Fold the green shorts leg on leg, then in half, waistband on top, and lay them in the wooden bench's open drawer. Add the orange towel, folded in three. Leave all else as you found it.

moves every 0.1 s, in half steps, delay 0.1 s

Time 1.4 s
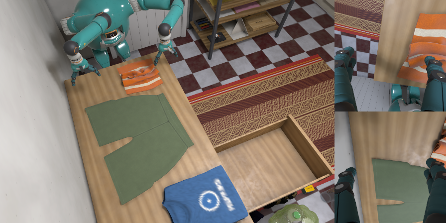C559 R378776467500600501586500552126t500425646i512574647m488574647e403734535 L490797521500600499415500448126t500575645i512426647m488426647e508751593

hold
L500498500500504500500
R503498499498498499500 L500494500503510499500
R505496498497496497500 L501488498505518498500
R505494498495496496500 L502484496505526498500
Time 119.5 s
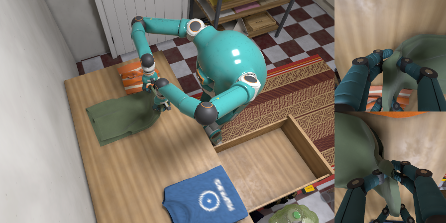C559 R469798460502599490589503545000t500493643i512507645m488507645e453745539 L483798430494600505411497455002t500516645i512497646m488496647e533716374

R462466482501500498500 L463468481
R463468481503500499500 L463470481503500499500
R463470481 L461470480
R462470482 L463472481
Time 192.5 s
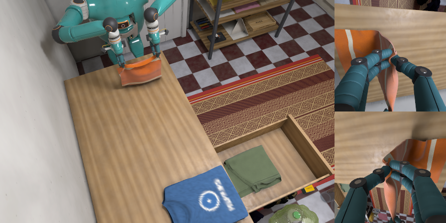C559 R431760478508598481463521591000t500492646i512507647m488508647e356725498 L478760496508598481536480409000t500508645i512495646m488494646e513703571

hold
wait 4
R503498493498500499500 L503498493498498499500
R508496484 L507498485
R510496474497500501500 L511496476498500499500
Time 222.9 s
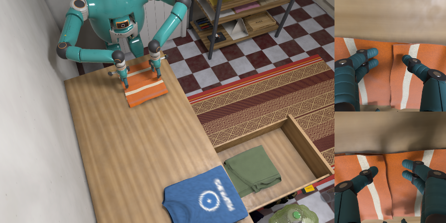C559 R425814488499600500463500593045t500468646i512530647m488530647e352751496 L474813506500600500538500407044t500531646i512470647m488470647e516725561

R494488517 L493488519
R491484529 L488482530
R487482538 L484480539
R485486542 L482484544
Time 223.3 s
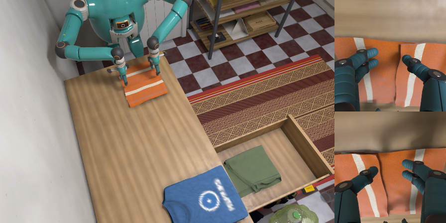C559 R424811493499600500463500593045t500468646i512530647m488530647e350750496 L472810511500600500538500407044t500531646i512470647m488470647e517723562

R484492543e487488500 L481492546
R484498545 L481498546
R484500545498500499500 L480502548498500499500e500484509
R484502545 L480502548e499478511
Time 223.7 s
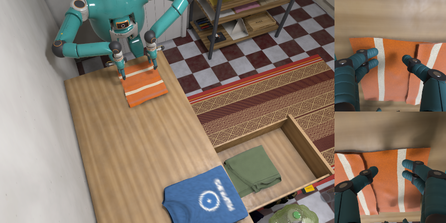C559 R420810503499600500463500593045t500468646i512530647m488530647e346748496 L468809521500600499538499407044t500531646i512470647m488470647e519719566

R482506544498500499500 L480504548498500499500e499488506
R482508544 L482508549e504496506
R484508543498500499500 L482508544498500499500
R484522545498500499500 L482520544498500499500
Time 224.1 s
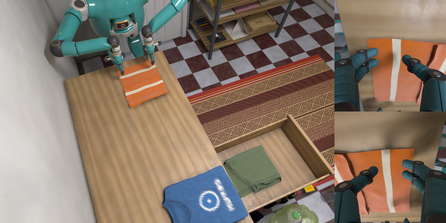C559 R416811512500600498463502593045t500468646i512530647m488530647e344748497 L464810532501600498538497407044t500531646i512470647m488470647e519716568

R487522538 L484522539496500498500
R490526526498500499500 L490526526
R496524514 L494522513
R499514506 L497512505500500500500
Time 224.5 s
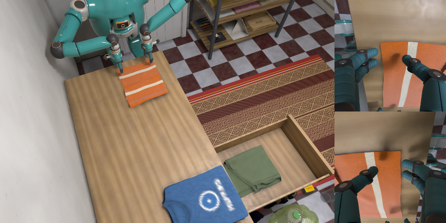C559 R414816520501600496463504593045t500468646i512530647m488530647e343751497 L461815539502600496538495407044t500531646i512470647m488470647e519717567

hold
hold
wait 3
L503500499
hold
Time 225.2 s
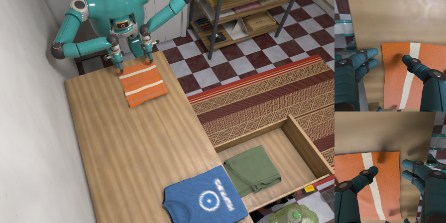C559 R414817520501600496463504593045t500468646i512530647m488530647e343752497 L461816539502600496538495407044t500531646i512470647m488470647e518718566

hold
hold
R500504500 L500504500
R499506502 L499506502
R498508504 L499508502
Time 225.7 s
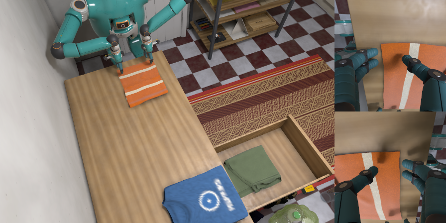C559 R414817520501600496463504593045t500468646i512530647m488530647e343752497 L461816539502600495538495408044t500531646i512470647m488470647e519718566

R499510506502500501500 L501510503502500501500
R499510506 L501510503
R497510505 L501510503
R497508505 L498508504
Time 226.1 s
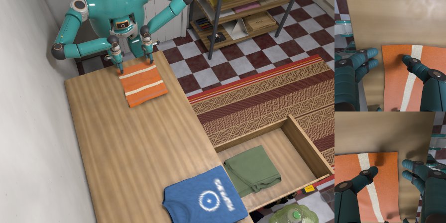C559 R414819521501600497463503593045t500468646i512530647m488530647e343754497 L461819540501600496538496408044t500531646i512470647m488470647e519720565

R500506504502500501500 L498506504502500501500
hold
R500502500
hold
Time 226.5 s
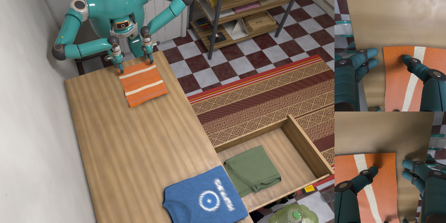C559 R413820522501600498463503593045t500468646i512530647m488530647e344755497 L461820540501600497538497407044t500531646i512470647m488470647e519721565

hold
R500502500 L500502500
L500504500
R500504500 L500504500
R500504500 L500504500
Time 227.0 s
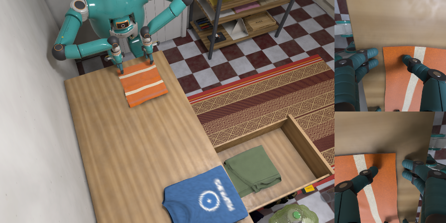C559 R413821522501600498463503593045t500468646i512530647m488530647e343755497 L461820540501600497538497407044t500531646i512470647m488470647e519721565

R500504500
Rt500501500
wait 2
L500502500
R500502500
hold
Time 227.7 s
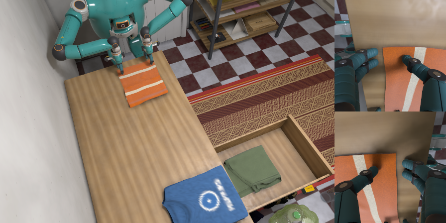C559 R413821522501600497463503593044t500469645i512530647m488530647e343755497 L461821540501600497538497407044t500531646i512470647m488470647e519721565

Rt500501499 L500504500
R500504500
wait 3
Lm500500499
Rt500500501i500501500
L500506500
Le495498496
Lm500500501
Rm500499500
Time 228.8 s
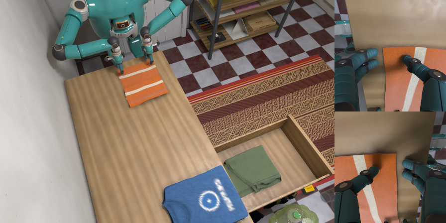C559 R413821522501600497463503593044t500469646i512530647m488530647e343755497 L461821540501600497538497407044t500531645i512470646m488470646e518721565

hold
Rt500505500i500496500m500496500 Lt500496500i500504500m500504500
R501502498i500495500m500495500 L501506498t500495500i500505500m500505500
R502502496t500506500 L502506496
R502502496t500506500i500495500m500495500 L503504497t500495500i500505500m500505500
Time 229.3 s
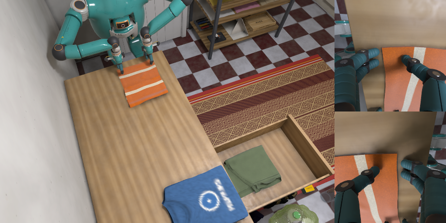C559 R413821522501600497463503593038t500472646i512527647m488527646e343755497 L461821540501600497538497407039t500529645i512473647m488472647e518721564

R502502496t500506500i500495500m500495500 L503504497t500495500i500505500m500505500
R502502496t500506500i500495500m500495500 L503504495t500495500i500505500m500505500
R502502496t500506499i500495500m500495500 L503504495t500495500i500505500m500505500
R503504495t500506499i500495500m500495500 L502504496t500495500i500505500m500505500
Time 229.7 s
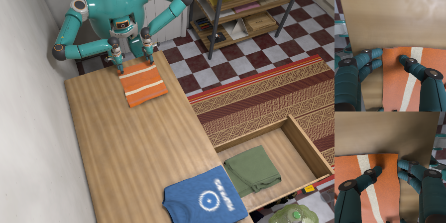C559 R414821521501600497463503593028t500477646i512521647m488521646e344755497 L462821539501600497538496407029t500524645i512479647m488478647e518721565

R503504495t500506499i500495500m500495500 L502504496t500495500i500505500m500505500
R502502496t500505500i500495500m500495500 L503504497t500495500i500505500m500505500
R502502496t500504500i500495500m500495500 L503504497t500495500i500505500m500505500
R503502495t500504500i500495500m500495500 L502504496t500495500i500505500m500505500
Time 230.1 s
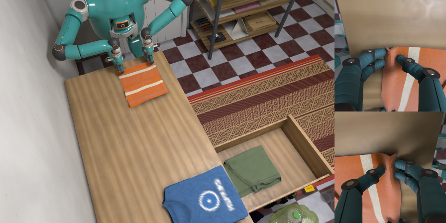C559 R414821519501600497463503593017t500482645i512515647m488516647e344755497 L462821538501600497538496407019t500519645i512484647m488483647e518721565

R503502495t500505500i500495500m500495500 L502504496t500495500i500505500m500505500
R502502496t500504500i500495500m500495500 L503504495t500495500i500505500m500505500
R502502496t500504500i500495500m500495500 Lt500495500i500505500m500505500
R502502496t500505500i500495500m500495500 L502504496t500495500i500505500m500505500
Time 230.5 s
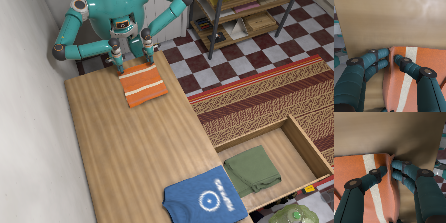C559 R415821518501600497463503593007t500487645i512510647m488510647e344755497 L463821536501600497538496407008t500514645i512490647m488489647e519721565

R502502496i500495500m500495500 Lt500495500i500505500m500505500
Rt500505500i500494500m500494500 Lt500495500i500506500m500506500
Rt500500499i500493499m500493499 Lt500500499i500507500m500506500
Ri500492499m500492499 Lt500500499i500508499m500507499
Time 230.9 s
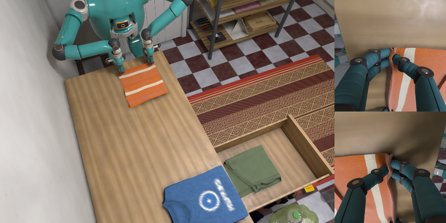C559 R415821518501600497463503593002t500489646i512507648m488508648e344755497 L463821536501600497538496407002t500512646i512492648m488493648e519721565

Rt500512495i500490495m500490495 Lt500493497i500507497m500506497
Rt500522490i500484491m500484491 Lt500482493i500513493m500512494
Rt500530484i500479487m500479487 Lt500473486i500519488m500518489
Rm500479488 L502502501t500472484i500521487m500520488
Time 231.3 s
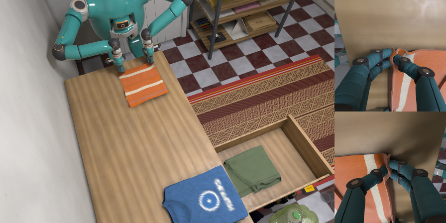C559 R415821518501600497463503593000t500489645i512504647m488505647e344755497 L463821536501600497538497407000t500512646i512495647m488496647e519721565

R499498502 L502498501t500473485i500521488
R500492500 L502494501
R499484497 L501486498m500519489
R500480496 L502480496
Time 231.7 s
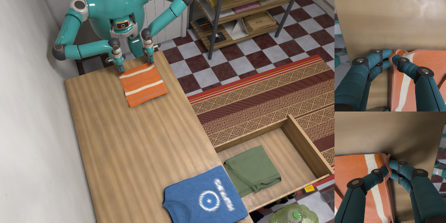C559 R415820518501600498463503593000t500490645i512504647m488505647e344755497 L463820536501600497538497407000t500510645i512496647m488496646e519721565

R502480496 L502480496i500520489
R502480496e501482498 L502480496
R501480494 L503480495
R501480494502500501500 L503480493502500501500
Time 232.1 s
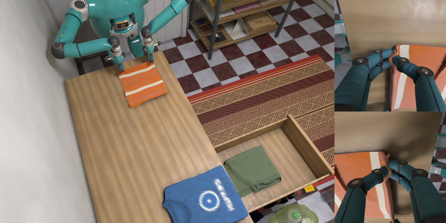C559 R416815517501600497463503593000t500490645i512504647m488505647e344752497 L463815535501600497538497407000t500510645i512496647m488497646e519719567

R502480492 L503482493
R504482491502500501500 L505482494502500501500e497488505
R504482491502500501500 L506482492502500501500
R502482490502500501500 L505482489502500501500
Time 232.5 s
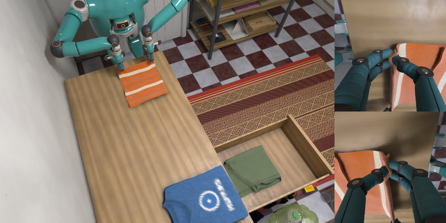C559 R416811515500600499463501593000t500490645i512504647m488505647e344749497 L464811533500600498538498407000t500510645i512496647m488497646e520716568

R502484490502500501500 L504484491
R502484490 L504484491502500501500
R502486492502500501500 L503488493
R501492494 L503492495503500499500
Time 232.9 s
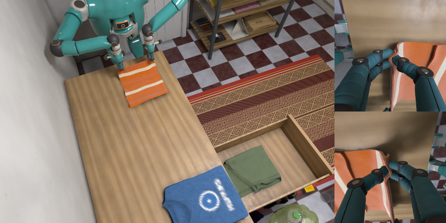C559 R417807513500600500463500593000t500490645i512504647m488505647e344747497 L465807531500600499538500407000t500510645i512496647m488497646e520715569

hold
L501498498500500500500
R500500500
hold
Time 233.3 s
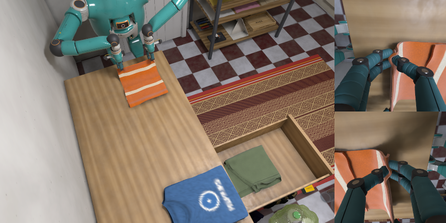C559 R417807512500600500462499593000t500490645i512504647m488505647e344746497 L465806531500600500537500407000t500510645i512496647m488497646e520715569

hold
R501492494 L502494496
R502484490502500501500 L504486491
R506476483 L508476484502500501500
R508472477502500501500 L509472480504500502500
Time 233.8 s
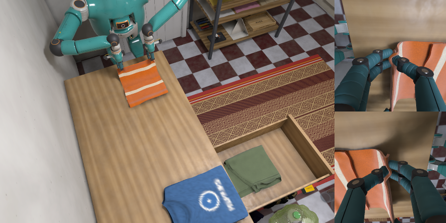C559 R417805511499600501463499593000t500490645i512504647m488505647e344746496 L465804530500600500538500407000t500510645i512496647m488497646e520714570

R508472473504500502500 L511472476
R509474471 L513474473502500501500
R511476467502500501500 L513476471504500502500
R511478467502502501500 L513478471
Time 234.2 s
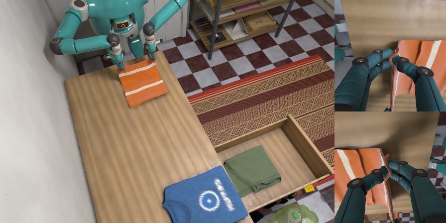C559 R419799506499600503462497593000t500490645i512504647m488505647e346743496 L467798524499600502537502407000t500510645i512496647m488497646e520713570

R511480466502502501500 L514482469503500499500
R512482464502500501500 L515484467503500499500
R512484464502500501500 L516486465504500502500
R512486464502500501500 L516486465e488500488
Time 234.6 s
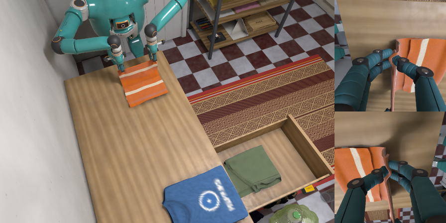C559 R422794498498600505463495593000t500490645i512504647m488505647e349741496 L470794518498600504537505407000t500510645i512496647m488497646e519714569

R513488462501500503500 L516490465502500501500
R513492462501500503500 L517492464
R513498462502500501500 L517500464503500499500
R514502460502500501500 L518502462503498499500
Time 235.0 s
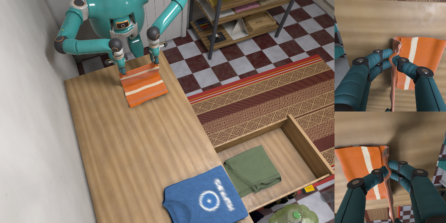C559 R425792491497600507463492592000t500490645i512504647m488505647e354741496 L473791510497600506537507407000t500510645i512496647m488497646e516714566

R514506460 L517506464502498501500
R512508459502502501500 L517508464502500501500
R514510460 L517510464
R514510460501500503500 L517512464502500501500
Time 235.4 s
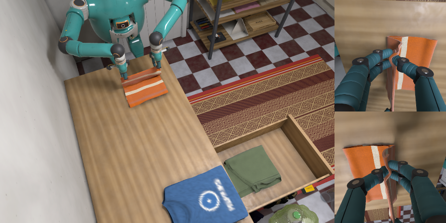C559 R429792482497600509463490592000t500490645i512504647m488505647e359741496 L477792502496600508538509408000t500510645i512496647m488497646e513718561

R511514461501500503500 L516516465504500502500
R510516463 L516518465
R510522465502500501500 L515522467503500499500
R511524466 L516524470
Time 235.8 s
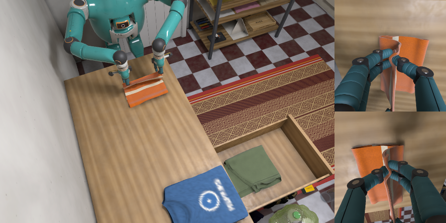C559 R432795474496599511463488592000t500490645i512504647m488505647e366743496 L480794494495599510537511408000t500510645i512496647m488497646e509723556

R510530469501500503500 L515530472503500499500
R509532471 L514532474
R505534474502502501500 L511536476502500501500
R505536476 L510536478
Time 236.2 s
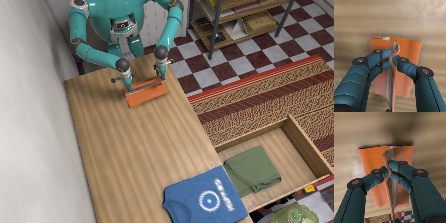C559 R435801468495599513463486592000t500490645i512504647m488505647e373746497 L482800488495599512537513408000t500510645i512496647m488497646e504730552

R506538478499500502500 L510538483
R505538480 L509538484
R504540482 L509540484
R502540486 L508540488
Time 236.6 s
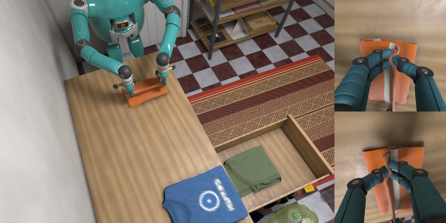C559 R437808463494599514463485592000t500490645i512504647m488505647e379749498 L484808483494599513537514408000t500510645i512496647m488497646e500737548

R499534488 L506534492
R499524493 L504524495
R497514497 L503514499
hold
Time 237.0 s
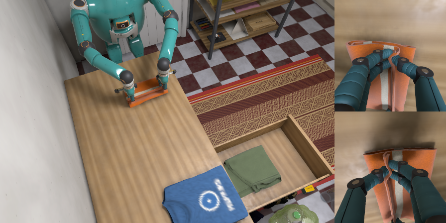C559 R437815461494599514463485592000t500490645i512504647m488505647e382753499 L485815481494599513537514408000t500510645i512496647m488497646e498742547

hold
R497502497
hold
hold
R496500498498500499500t500526486i500481489m500480489 L504502502499500497500t500475486i500519489m500518490
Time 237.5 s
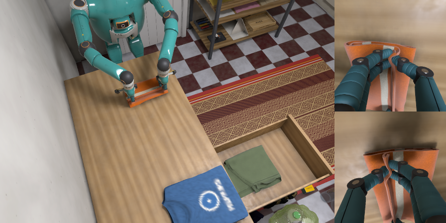C559 R437816461494599514463485592000t500490645i512504647m488505647e382753499 L485815481494599513537514408000t500510645i512496647m488497646e498742547

R496500498495500497500t500514492i500492494m500492494 L504500502497498497500t500487492i500508494m500507495
R496498498492502498500t500491499i500515499m500514499 L502498501493498497500t500510500i500485500m500484501
R496498498490502498500t500475501i500530500m500529500 L502498501489500495500t500526501i500469501m500469501
R498498499488500497500t500471501i500530500m500529500 L504498502489500495500t500530501i500470500m500470500
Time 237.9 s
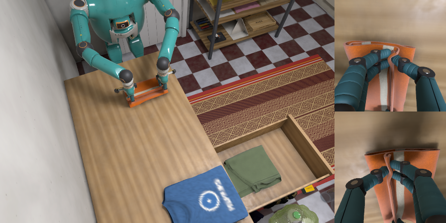C559 R437815461496599509463490592007t500487644i512510646m488511646e379753498 L485815481496600509538510408006t500513644i512490646m488489646e500741548

R500498500489500495500i500523500m500522500 L500498500491500496500t500521501i500478500m500478500
R500498500491500496500t500491500i500510500m500510500 L500498500491500496500t500508500m500490499
R500498500491500496500t500498500m500503500 L499498502489500495500i500496500
R500496500489500495500 L499496502489500495500i500499500m500499500e513476510
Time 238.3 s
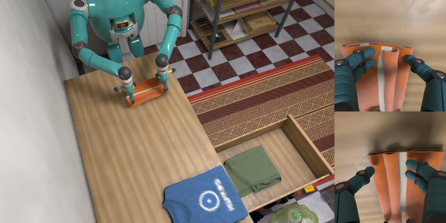C559 R437815461499600501463498593058t500462646i512537646m488537647e373752497 L485814481500600501538501407058t500538646i512464647m488463647e504737550

R501496503489500495500 L499496502490500498500
R499496502491500496500 L500496500490500498500
R500496500491500496500 L500498500489500495500
R500498500489500495500 L499498502489500495500
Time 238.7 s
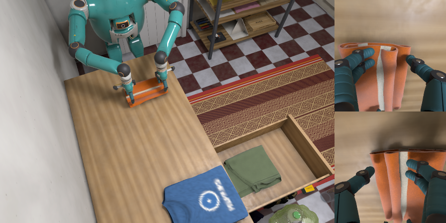C559 R437814461502600494463507593059t500462646i512537647m488537647e368751496 L485813481503600493538493408059t500538646i512463647m488463647e507733552

R501498503491500496500 L499496502491500496500
R500496500491500496500 L500496500491500496500
R500496500490500498500 L500498500490500498500
R499498502488500497500 L500498500489500495500
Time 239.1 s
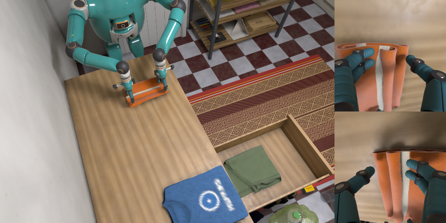C559 R437813461506599486464515592059t500462646i512537647m488537647e364751496 L485813481506599485537484408058t500538646i512463647m488463647e509729554

R499496502489500495500e483490499 L499496502489500495500
R498498499493500497500 L499496502493500497500
R500498500495500497500 L500500500496500498500
L500502500498500499500
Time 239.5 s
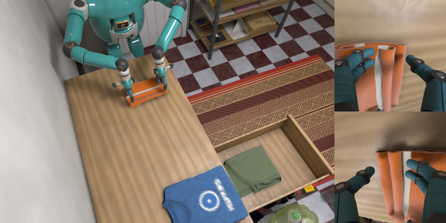C559 R437813461508597479464523590059t500462646i512537647m488537647e361749495 L485812481509597479537477410058t500538646i512463647m488463647e510727556

hold
hold
hold
R503500503 L496500500
R506500507 L493500501
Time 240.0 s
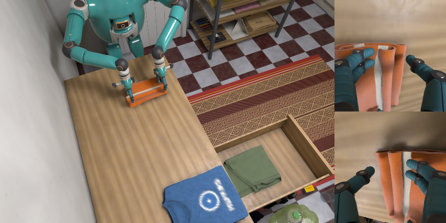C559 R437813461508597478464524590059t500462646i512537647m488537647e361749495 L485812481509597478537476410058t500538646i512463647m488463647e510726556

R508500510 L488500501498500499500
R511500514498498499500 L487500500
R510500516 L485502500498500499500
R509502513498500499500 L483504499
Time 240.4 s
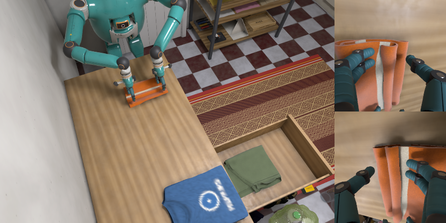C559 R439813464509597477464524590059t500462646i512537647m488537647e361749496 L482812482510597477537475410058t500538646i512463647m488463647e509726556

R506508507496500498500 L486508496496500498500
R504514500496500498500 L493512492
R504510491 L499510488496500500500
R505504485498500499500 L505504485
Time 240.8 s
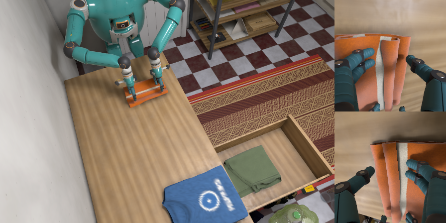C559 R440815465510596475464527589059t500462646i512537647m488537647e362750496 L480814480510596475536473411058t500538646i512463647m488463647e507727554

R506500483 L508500484498500499500
R508500484498500499500 L506500483
R508498482 L506500483
R507498481 L508500484
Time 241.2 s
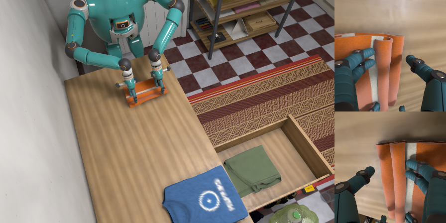C559 R442815461510596474464528589059t500462646i512537647m488537647e364751496 L481814477511596474536472411058t500538646i512463647m488463647e507728553

R506498483498500499500 L508498484498500499500
R508498484 L508498482
R508496484498500499500 L508496482496500498500
R506494483496500498500 L508496484
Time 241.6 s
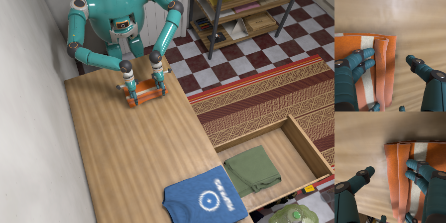C559 R443814457511596474464528589059t500462646i512537647m488537647e366751496 L483814473511596473536471411058t500538646i512463647m488463647e505730552

R506494483 L508494484498500499500
R508494484497500501500 L505494485498500499500
R508494484496500500500 L505494485496500498500
R506496483 L508496484
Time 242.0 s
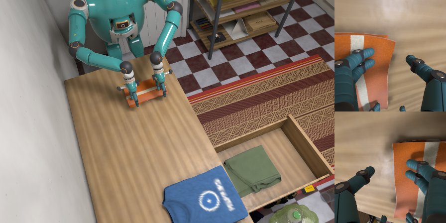C559 R445813453511595471464531588059t500462646i512537647m488537647e369751496 L484813469512595471536469412058t500538646i512463647m488463647e504731551

R506498483 L508498482496500498500
R508498484498500499500 L507498481
R508498484496500498500 L506498483498500499500
R506498483 L506498483498500499500
